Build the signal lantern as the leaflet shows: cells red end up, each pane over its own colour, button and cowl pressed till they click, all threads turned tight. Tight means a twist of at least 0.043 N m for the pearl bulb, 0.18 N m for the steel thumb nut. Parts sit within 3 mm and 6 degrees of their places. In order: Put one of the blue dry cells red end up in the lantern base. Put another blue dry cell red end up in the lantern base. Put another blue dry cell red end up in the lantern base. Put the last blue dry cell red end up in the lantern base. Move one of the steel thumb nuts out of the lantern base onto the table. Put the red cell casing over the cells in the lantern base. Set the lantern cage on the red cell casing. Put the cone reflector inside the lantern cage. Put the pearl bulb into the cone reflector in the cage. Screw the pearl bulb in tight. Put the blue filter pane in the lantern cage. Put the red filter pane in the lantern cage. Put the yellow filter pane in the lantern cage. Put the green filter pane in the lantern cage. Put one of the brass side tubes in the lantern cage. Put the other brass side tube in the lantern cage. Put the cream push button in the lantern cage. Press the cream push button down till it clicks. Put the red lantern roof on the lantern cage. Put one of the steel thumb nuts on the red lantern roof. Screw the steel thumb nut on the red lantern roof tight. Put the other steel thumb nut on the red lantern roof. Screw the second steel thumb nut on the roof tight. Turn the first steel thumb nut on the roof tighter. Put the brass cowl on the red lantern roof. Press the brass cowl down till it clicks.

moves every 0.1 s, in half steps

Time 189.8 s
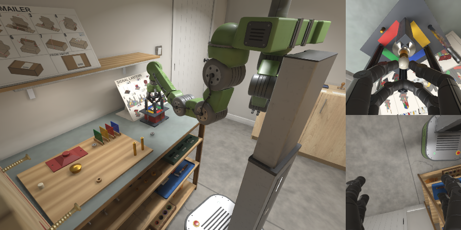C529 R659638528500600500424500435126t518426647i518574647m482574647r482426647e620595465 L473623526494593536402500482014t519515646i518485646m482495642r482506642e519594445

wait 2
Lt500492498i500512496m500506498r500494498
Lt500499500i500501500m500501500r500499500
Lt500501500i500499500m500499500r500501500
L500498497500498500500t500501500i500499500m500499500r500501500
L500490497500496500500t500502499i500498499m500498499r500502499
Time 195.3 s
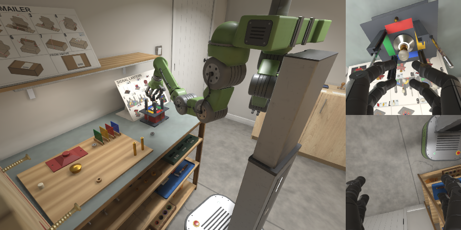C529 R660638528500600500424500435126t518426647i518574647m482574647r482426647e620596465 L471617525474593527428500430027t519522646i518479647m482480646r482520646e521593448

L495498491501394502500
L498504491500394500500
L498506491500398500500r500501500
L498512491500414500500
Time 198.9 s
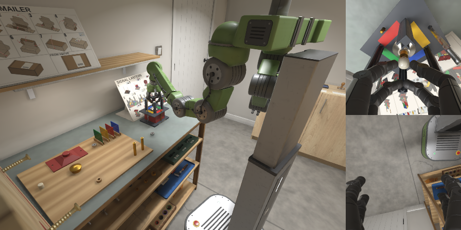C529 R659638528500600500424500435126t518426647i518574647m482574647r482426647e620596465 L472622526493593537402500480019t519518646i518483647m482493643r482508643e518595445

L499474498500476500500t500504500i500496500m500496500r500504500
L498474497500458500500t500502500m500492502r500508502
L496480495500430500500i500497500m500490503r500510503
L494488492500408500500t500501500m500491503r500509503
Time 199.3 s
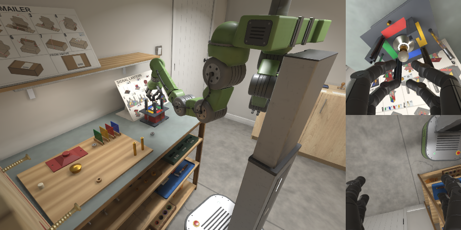C529 R659638528500600500424500435126t518426647i518574647m482574647r482426647e620596465 L471618525482593533412500452025t519521647i518480647m482486645r482514645e520595447

L494494492500396500500m500494502
L494496492500394500500m500496501r500504501
L498502491500394500500
L500506490500396500500
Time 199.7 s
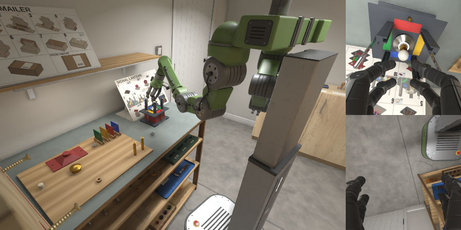C529 R660638528500600500424500435126t518426647i518574647m482574647r482426647e620596465 L470617523465593512468500405027t519521647i518479647m482480647r482521647e523592454

L500514490500414500500
L500520493500438500500
L500524493500462500500
L501520494501480502500
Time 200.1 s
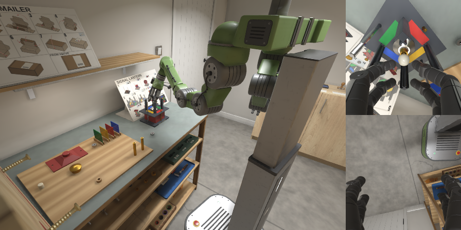C529 R660638529500600500424500435126t518426647i518574647m482574647r482426647e620596465 L470621522463593494515500401027t519522647i518479647m482479647r482521647e523590459

L501512494
L500504497
hold
hold
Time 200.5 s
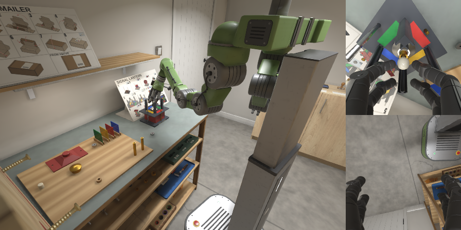C529 R660638528500600500424500435126t518426647i518574647m482574647r482426647e620596465 L470623522463593494518501402027t519522647i518479647m482479647r482521647e523591459

L499498498499500498500t499497500i500504500m500503500r500497500
L499498498499502498500t499495500i500506500m500505500r500495500
L500498500499506498500m500505500r500495500
L502498499500510500500t500495500i500505500m500505500r500495500
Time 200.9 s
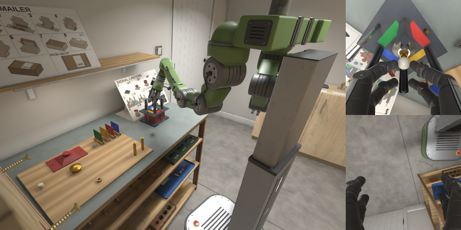C529 R660638528500600500424500435126t518426647i518574647m482574647r482426647e620596465 L469623522464593494516499401019t518518647i518483647m482483647r482517647e523590460

L502498499500522500500t500497499i500505498m500504499r500496499
L500500500500540500500t500492497i500512495m500510496r500490496
L500500503500570500500t500489495i500518492m500514493r500486493
L502498506500594500500m500513494r500487494
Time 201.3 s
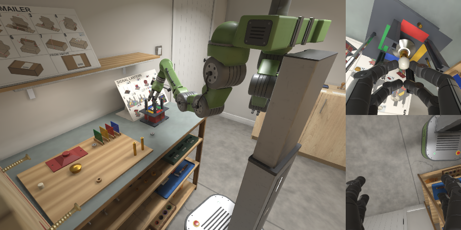C529 R660638528500600500424500435126t518426647i518574647m482574647r482426647e620596465 L469623523464593507479499402016t518516646i518485646m482494643r482507643e523593456

L504498505502608499500t500487495i500520492m500510496r500490496
L506498505502610499500t500485495i500522491m500511496r500489496
L508498504500610500500t500484493i500524489m500512494r500488494
L508498504501606502500m500512494r500488494
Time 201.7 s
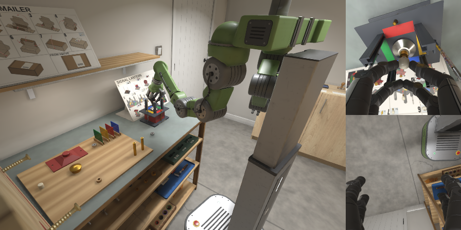C529 R660638528500600500424500435126t518426647i518574647m482574647r482426647e620596465 L471623525479593530416499445015t518516646i518485647m482495643r482506643e522598448

L507500502503588500500t500486494i500521490m500510495r500490495
L504498499500566500500t500487494i500520491m500508496r500492496
L503498498500536500500t500488495i500519492m500507497r500493497
L502498499500514500500
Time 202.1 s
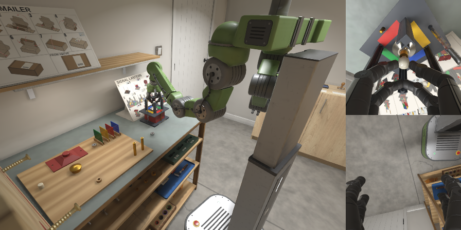C529 R660638528500600500424500435126t518426647i518574647m482574647r482426647e620596465 L472623526493593537402500482015t518516646i518485647m482494643r482506643e518596446

Li500518492
Lt500488495m500507497r500493497
Lt500491497i500514495m500505498r500495498
Lt500497499i500505498m500502499r500498499
Lt500501500i500499500m500499500r500501500
Lt500501500i500499500m500499500r500501500
L500498497500498500500t500502500i500498500m500498500r500502500
L500490497500494500500t500502500i500498500m500498500r500502500
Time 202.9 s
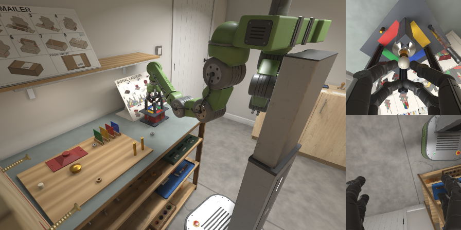C529 R660638528500600500424500435126t518426647i518574647m482574647r482426647e620596465 L472623526493593536402500482019t518518647i518483647m482492643r482508643e518596446

L500480497500490500500t500505500i500495500m500493501r500507501
L499474498500476500500t500503500m500490502r500510502
L498476497500456500500i500497500m500490503r500510503
L496480495500430500500m500492502r500507502
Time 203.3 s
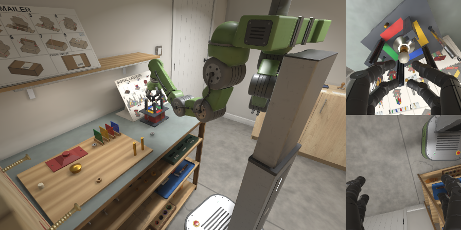C529 R659638528500600500424500435126t518426647i518574647m482574647r482426647e620596465 L472619526487593535406500465027t518522647i518478647m482484645r482516645e519595447

L494486492500408500500r500505501
L494494492500396500500
L495498491500394500500
L497502492500394500500
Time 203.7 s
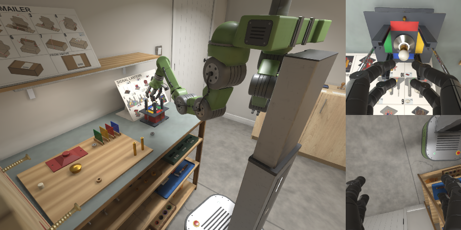C529 R660638528500600500424500435126t518426647i518574647m482574647r482426647e620596465 L470617524468593518450500413027t518522647i518478647m482479646r482521646e522594452

L498506491498398501500
L500514490498414501500
L500520490501436502500
L500522493501462502500
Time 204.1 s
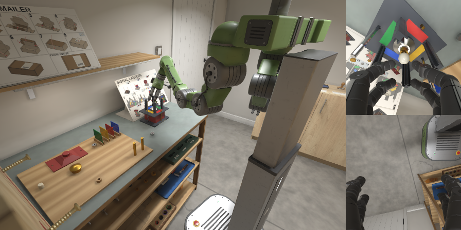C529 R660638529500600500424500435126t518426647i518574647m482574647r482426647e620596465 L469620522463593496510500400027t518522647i518478647m482479646r482521646e523590459

L501520494500482500500
L502512496500494500500
hold
L500500497
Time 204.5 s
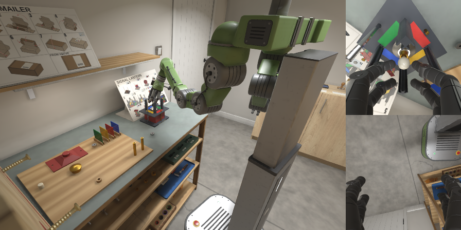C529 R660638528500600500424500435126t518426647i518574647m482574647r482426647e620596465 L470623522463593493518500402027t518522647i518478647m482479646r482521646e523591460

hold
Lt500497500i500504500m500502501r500498501
Lt500495500i500506500m500504501r500496501
L499500496502502499500t500495500i500506499m500505500r500496500
L500500497502504499500t500495500i500506500m500506500r500494500
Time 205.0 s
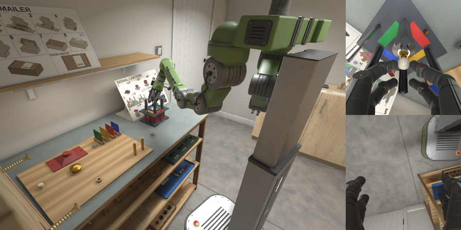C529 R660638528500600500424500435126t518426647i518574647m482574647r482426647e620596465 L469623522463593494517500401019t518517647i518483647m482483647r482518647e523591459

L499500498500510500500t500497499i500506498m500505498r500495498
L500500500500524500500t500491496i500514494m500512495r500487495
L500500500500540500500t500486493i500522490m500519491r500481491
L500500503500568500500t500485493i500523489m500518491r500483492
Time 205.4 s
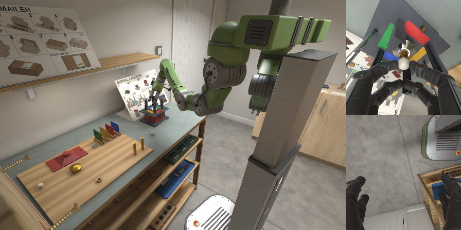C529 R660638528500600500424500435126t518426647i518574647m482574647r482426647e620596465 L469623522463593501496500400015t518516646i518485646m482494642r482506642e523593457

L501498504500594500500t500484493i500524489m500513494r500487494
L504498505500608500500
L506498505500610500500
L505500504502610499500
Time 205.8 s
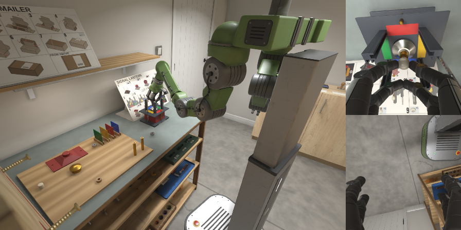C529 R660638528500600500424500435126t518426647i518574647m482574647r482426647e620596465 L471623525474593526429500430015t518515646i518485646m482495643r482506642e522598449

L507500502502606499500
L506498501501590502500
L504498499501566502500
L503498498500536500500
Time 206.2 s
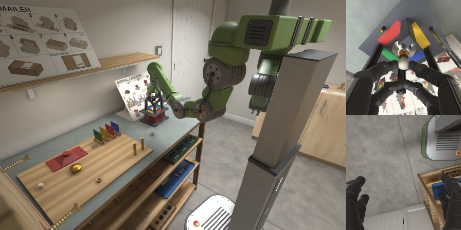C529 R660638528500600500424500435126t518426647i518574647m482574647r482426647e620596465 L472623526493593537402500480015t518515646i518485646m482495643r482506642e518598446

hold
L500498497500502500500t500485494i500523490m500511495r500489495
hold
Lt500489496i500518493m500508496r500492496
Lt500496499i500506498m500503499r500497499
Lt500501500i500499500m500499500r500501500
Li500499500m500499500r500501500
L500498497500498500500t500502500i500499500m500498500r500502500
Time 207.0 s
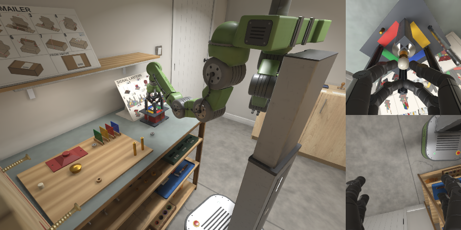C529 R660638528500600500424500435126t518426647i518574647m482574647r482426647e620596465 L472623526494593537402500482019t518517647i518482647m482493643r482507643e518597446

L500490497500494500500t500502500i500498500m500498500r500502500
L500480497500490500500t500504500i500496500m500496500r500504500
L499474498500476500500t500502499i500497499m500496500r500504500
L496474498501458502500t500502500m500491502r500508502
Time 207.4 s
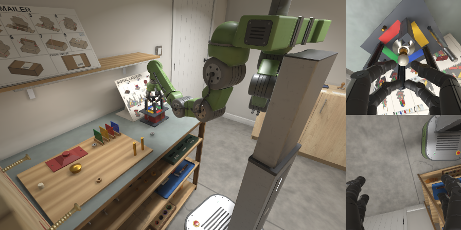C529 R659638528500600500424500435126t518426647i518574647m482574647r482426647e620596465 L472620525491593536404500473025t518520646i518480647m482490643r482511643e518596447

L496480495500430500500i500499500m500491503r500508503
L495488494500408500500m500492503r500508503
L495492494500396500500m500495501
L497496492500394500500m500497501r500503501
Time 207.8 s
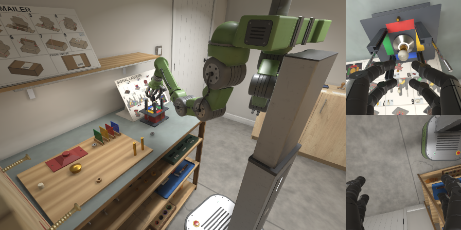C529 R660638528500600500424500435126t518426647i518574647m482574647r482426647e620596465 L470617524472593525435501424027t518521647i518478647m482481646r482519646e521596450

L497502490500394500500r500502500
L497508490498398501500
L498514491498414501500m500499500r500501500
L501518492500436500500
